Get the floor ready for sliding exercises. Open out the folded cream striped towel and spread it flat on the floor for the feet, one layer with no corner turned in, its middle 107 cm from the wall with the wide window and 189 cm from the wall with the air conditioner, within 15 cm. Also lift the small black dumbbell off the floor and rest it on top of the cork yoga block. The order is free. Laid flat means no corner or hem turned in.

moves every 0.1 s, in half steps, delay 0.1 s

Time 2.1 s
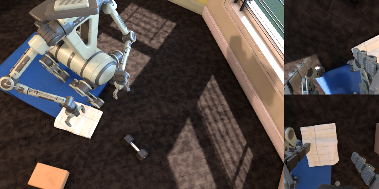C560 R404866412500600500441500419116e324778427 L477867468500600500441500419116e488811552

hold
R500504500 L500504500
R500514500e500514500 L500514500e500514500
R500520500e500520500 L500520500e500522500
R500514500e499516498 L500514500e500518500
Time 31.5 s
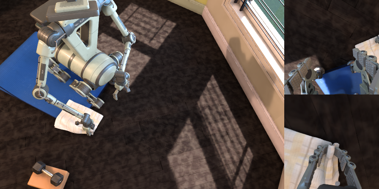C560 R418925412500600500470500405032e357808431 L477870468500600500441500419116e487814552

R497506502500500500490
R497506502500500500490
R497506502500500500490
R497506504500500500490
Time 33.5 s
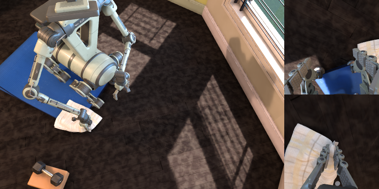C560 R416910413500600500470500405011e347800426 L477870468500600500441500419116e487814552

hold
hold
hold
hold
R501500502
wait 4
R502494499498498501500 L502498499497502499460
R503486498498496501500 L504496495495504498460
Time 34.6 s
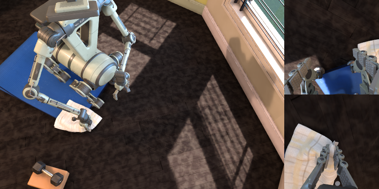C560 R416909413500600500470500405011e347800426 L477870468500600499440499420116e488814552

R504476495497492504500 L506494494493506499460
R504468495497488504500 L509490491492506498500
R506458494495484503500 L512488489489508497460
R509450491493482504500 L513486486485512497460
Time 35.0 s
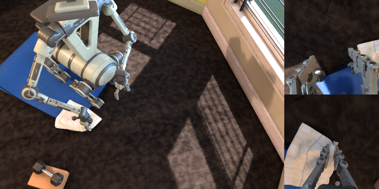C560 R417902412498600497478496402011e346797424 L479868466502600493436495423083e489813554

R510440490494478506500 L516482484481514495460
R512432489492474507500 L519480480478516494472
R515422489490472508500 L522476478476518495500
R517416490490468508500 L525474475474520494500
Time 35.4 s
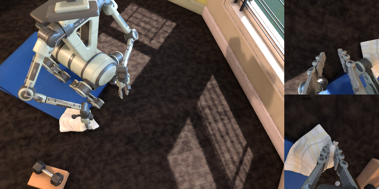C560 R420887410495599490497489401011e345792418 L483863461504597476427486433040e493811560

R521410488490466508500 L525472475471522493500
R523408487489466509500 L525472475469522494500
R525408488489464509500 L525472475469522494500
R528410489489464509500 L525472475471522493500
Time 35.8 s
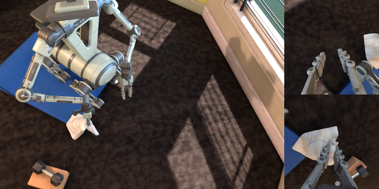C560 R425867407494598480524482405011e347785412 L489857456503589455416477450040e497809568

R532410487489466509500 L524472473471522493500
R534412488489466509500 L524472473471522493500
R535412489489466509500 L521472472471522493500
R538412490489464509500 L516470471471522493500
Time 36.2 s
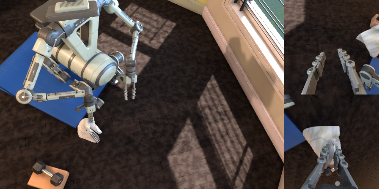C560 R432847405495595470549476416011e352782407 L494851450498577436408473471040e500805574

R540414489489464509500 L513472470471522493500
R542414488489466509500 L510474469469522494500
R542412488488466507500 L508474468469522494500
R540412489488466507500 L504472466471522493500
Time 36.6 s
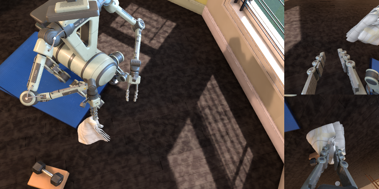C560 R441828403498592461570473434011e360779403 L496845443489561422404474493040e504802576

R540412489489464509500 L501472465471522493500e533470489
R543414490489464509500e545470475 L498474464471522493500e536466482
R540418489488466507500e542448468 L498474464471522493500e530472476
R538420490488468507500e536434466 L498476464473520492500e505498476
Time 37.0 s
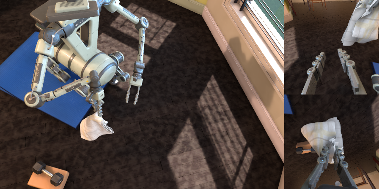C560 R450809400505588453586473458011e370772397 L496839435478544413403480515040e511796572

R535422489490470506500e532432471 L497476465474520494500e471534477
R534424490490472506500e526434476 L492474465474522494500e451550474
R532434491492474507500e521434479 L494476469474520494500
R528442493494476506500e517446486 L496478472476516493500
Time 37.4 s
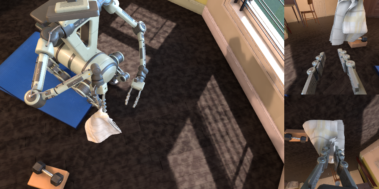C560 R457793398511585448595475479011e376757392 L495833427466528410406489532040e503804565

R524450494493480504500e510460490 L495482475480514493500
R519458496494482501500e509464495 L495482480484512495500
R514468497495486503500e507474496 L497488483486510496500
R511476496497490502500e509488500 L498492488489506497500
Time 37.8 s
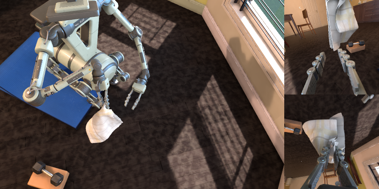C560 R461783397515583447597477493011e379750390 L495830423458517411409497542040e498808558

R508484498498494501500e503494498 L500492491492504498500
R504492500498496501500e504494500 L499496494495504498500
L500498496
hold
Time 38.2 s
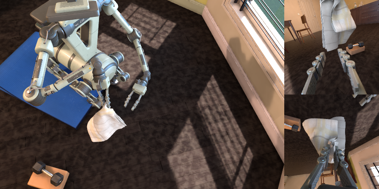C560 R463781397516583446597478496011e379748390 L494829421456514411410500545040e496808556

L500502500
hold
hold
hold
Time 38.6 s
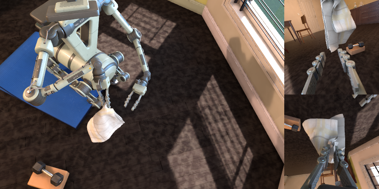C560 R463781397516583446597478496011e379749390 L495829421456514411410500544040e496809556

hold
hold
hold
hold
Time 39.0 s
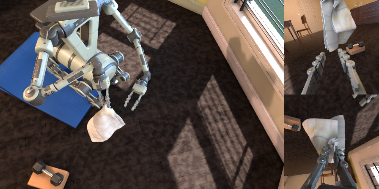C560 R462781397516583446597478496011e379749390 L494829421456514411410500544040e496809556

hold
hold
hold
hold
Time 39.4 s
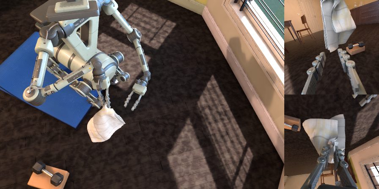C560 R462781397516583446597478496011e379749390 L494829421456514411410500544040e496809556

hold
hold
hold
hold
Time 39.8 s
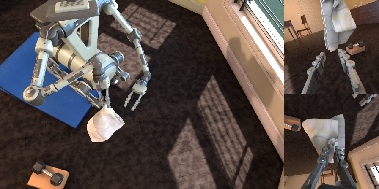C560 R462781397516583446597478496011e379749390 L495829421456514411410500544040e496809556

hold
R500498500500496500500 L499500498500500500488
R500498500500494500500 L501500497502502499500
R500500500500488500500 L502500495
R497500499498484501500 L501500493502504499500
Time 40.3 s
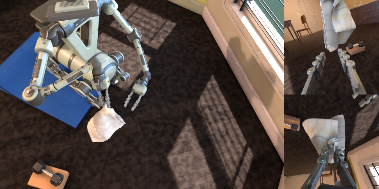C560 R463781397518583447597478499011e377748390 L495829421455515412411500545040e497808555

R497498499499480498500 L500500491503506498500
R499498498500476500500 L500498488503506498500
R499500498500470500500 L501500486505506497500
R497500499500466500500 L501502486505506497500
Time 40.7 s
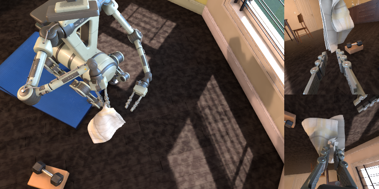C560 R462781397527583451596478515011e369747391 L495829418452517414413500549028e499806550

R497500499500464500500 L503498485505508497500
R499500498500466500500 L500500484505508497500
R497500499500470500500 L501500486505506497500
R497498499499474498500 L500500488503504498500
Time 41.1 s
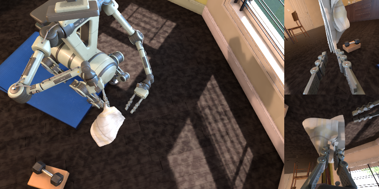C560 R462781396538583459589478539011e359745393 L495829415447521418416500554028e501803545

R498498501499480498500 L500500491503504498500
R500500500500486500500 L501500493503504498500
R499500498500490500500
R499500498500494500500 L501500497
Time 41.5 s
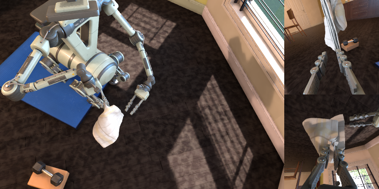C560 R462781396544583465583478551011e354744394 L495829413445524420417500556028e502801542

hold
R500500500498498501500
hold
hold
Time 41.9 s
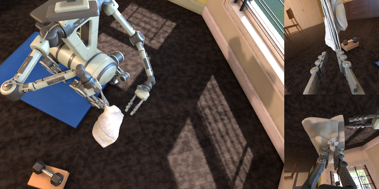C560 R461781396544583465582478553011e354744394 L495829413445524420417500556028e502801541

hold
hold
hold
hold
hold
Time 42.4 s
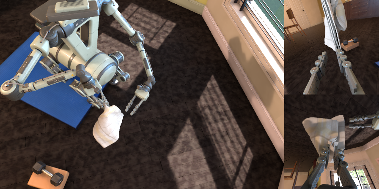C560 R461781396544583465582478553011e354744394 L495829413445524420417500556028e502801542

hold
hold
hold
hold
hold
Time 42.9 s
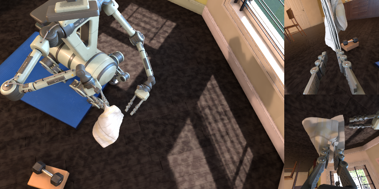C560 R461781396544583465582478552011e354744394 L495829413445524420417500556028e502801542

hold
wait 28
L497502495
L496504489
L495506480
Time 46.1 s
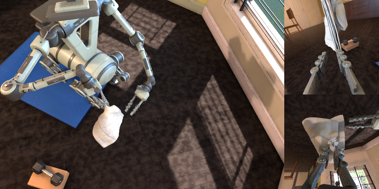C560 R461781396544583465582478552011e354744394 L494829412445524420417500556028e501801540

L495510475
L492510473
L490508474
L486506478
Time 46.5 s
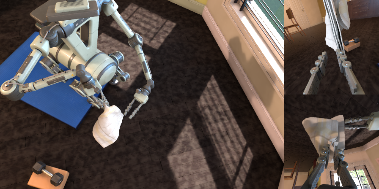C560 R461781396544583465582478552011e354744394 L493831406445524420417500556028e498800534

L485506485
L482504496
L484504504
L486502508e505504513
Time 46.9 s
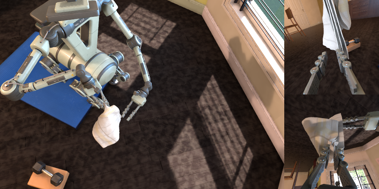C560 R461781396544583465582478553011e354744394 L489832404445524420417500556028e497802533

L490500506e507502512
L493500504
hold
hold
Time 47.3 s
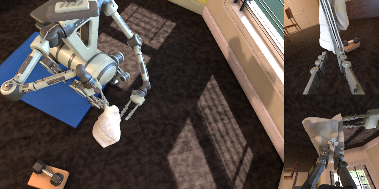C560 R461781396544583465582478552011e354744394 L488832405446524420417500556028e498802535

hold
hold
hold
hold
hold
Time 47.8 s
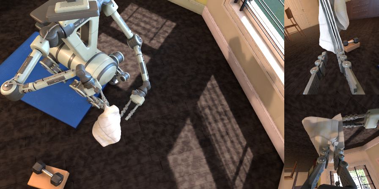C560 R461781396544583465582478552011e354744394 L488832405445524420417500556028e498802535

hold
hold
L501498502500498500500
L505498504500496500500
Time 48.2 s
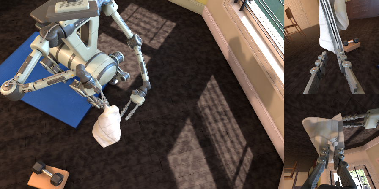C560 R461781396544583465582478553011e354744394 L488832405446524419417500556028e498802535

L511498508500492500500
L516498507500488500500
L516498507500486500500
L517498509500484500500
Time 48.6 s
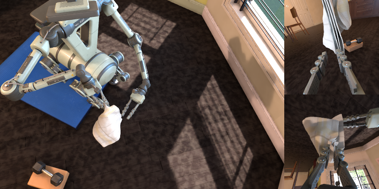C560 R461781396544583465582478553011e354744394 L491832407453524415413500549028e498803540

L517496509500484500500
L517496509500484500500
L513496507500488500500
L510498506500492500500
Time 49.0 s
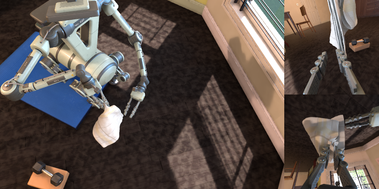C560 R461781396544583465582478552011e354744394 L494831409463524411408500538028e499805546

hold
hold
hold
hold
